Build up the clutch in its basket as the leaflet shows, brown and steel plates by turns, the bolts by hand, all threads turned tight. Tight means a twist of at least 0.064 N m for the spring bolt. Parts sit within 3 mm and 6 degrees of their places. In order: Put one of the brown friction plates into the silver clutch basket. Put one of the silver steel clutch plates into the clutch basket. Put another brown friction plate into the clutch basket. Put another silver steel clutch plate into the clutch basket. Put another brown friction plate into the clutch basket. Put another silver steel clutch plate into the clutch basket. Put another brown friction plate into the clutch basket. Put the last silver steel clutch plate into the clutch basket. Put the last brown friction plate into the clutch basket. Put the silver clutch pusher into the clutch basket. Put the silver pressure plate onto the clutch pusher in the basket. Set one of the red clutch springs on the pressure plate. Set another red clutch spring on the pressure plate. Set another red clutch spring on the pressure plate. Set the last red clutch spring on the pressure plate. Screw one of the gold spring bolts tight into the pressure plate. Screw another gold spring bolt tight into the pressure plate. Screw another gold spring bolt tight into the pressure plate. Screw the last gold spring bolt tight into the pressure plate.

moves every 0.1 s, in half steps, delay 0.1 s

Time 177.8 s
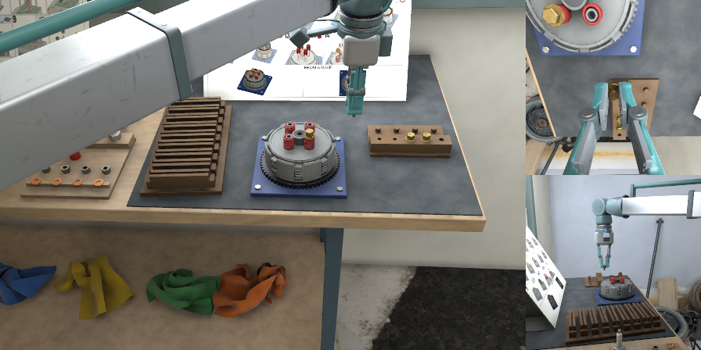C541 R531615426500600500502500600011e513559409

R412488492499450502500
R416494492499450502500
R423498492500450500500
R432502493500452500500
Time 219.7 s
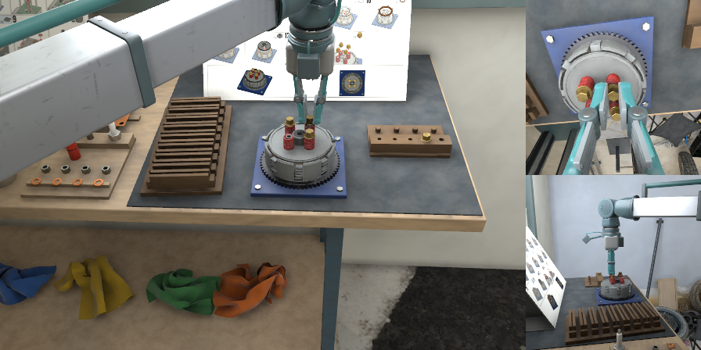C541 R514618423500600500596500473011e497561406

R498500499500646500500
R498500499500648500500
R497500498500648500500
R497500498500648500500
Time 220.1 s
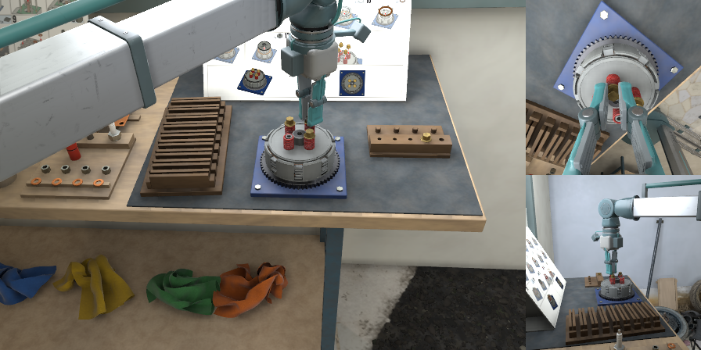C541 R514618423500600500545500411011e497561405

R497500498500646500500
R496500499500646500500
R496500499500646500500
R497500501500648500500
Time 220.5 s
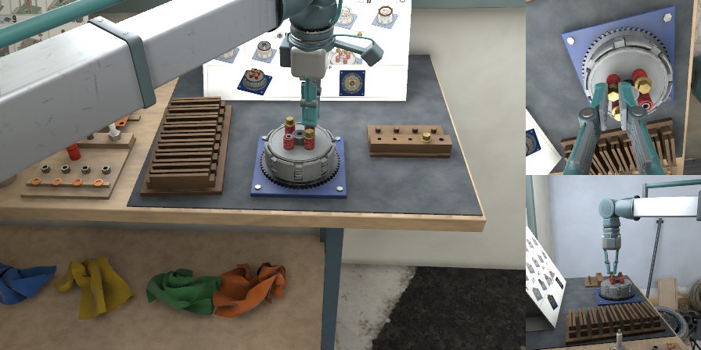C541 R514618423500600500464500407011e497561405

R497500501500648500500
R497500501500648500500
R497500501500646500500
R496500502500642500500
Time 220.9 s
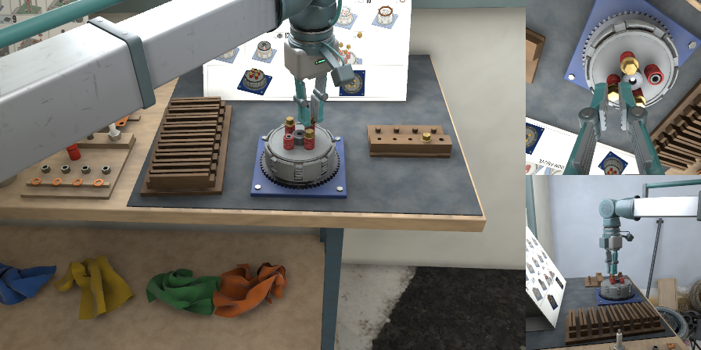C541 R514618422500600500406500465011e497561405

R496500502500624500500
R498500503500600500510
R499500502500564500509
R499500502
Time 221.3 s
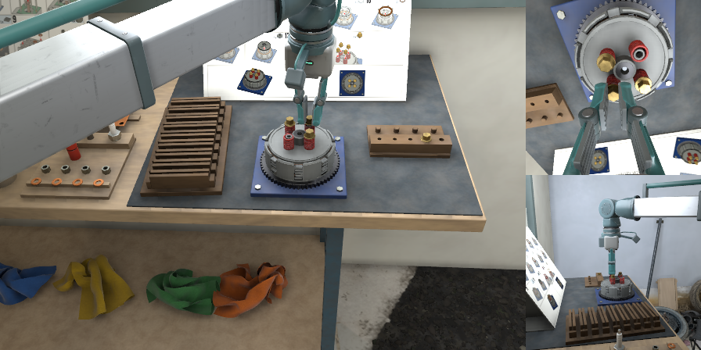C541 R514618422500600500405500532011e496561405

hold
hold
hold
R500500500500492500500
R500500500500454500500
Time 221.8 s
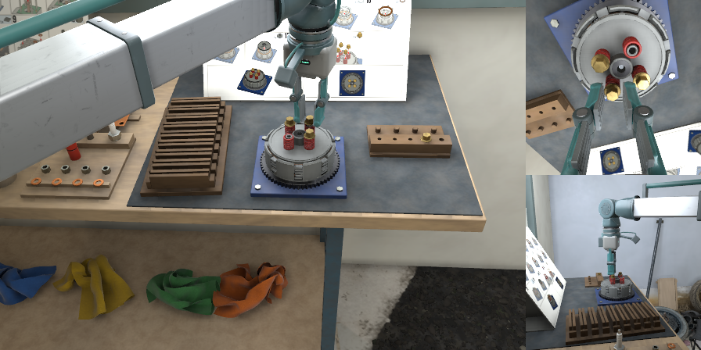C541 R514618423500600500408500540020e496561405

R500500500500408500500
R500500500500372500500
R500500500500358500500
R500500500502354501500
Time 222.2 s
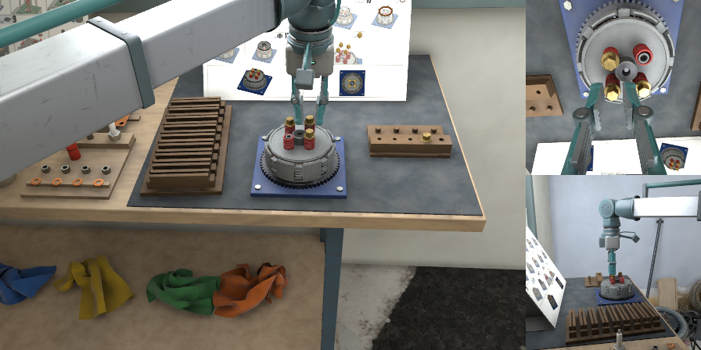C541 R514618423500600500400500501020e496561405

R500500500502354501500
R500500500500354500500
R500500500500354500500
R500500500500352500500
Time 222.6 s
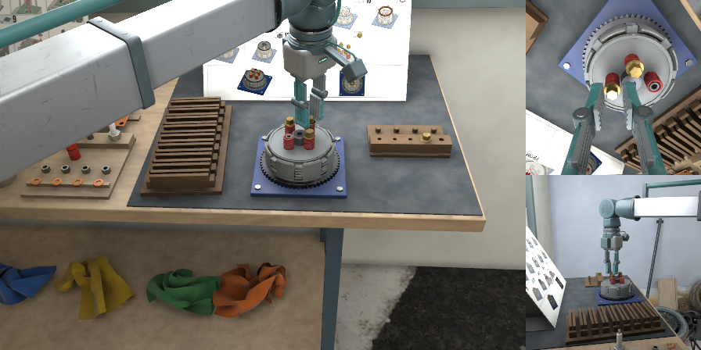C541 R514618423500600500431500427020e496561405

R500500500500352500500
R500500500500352500500
R500500500500354500500
R500500500499354502500
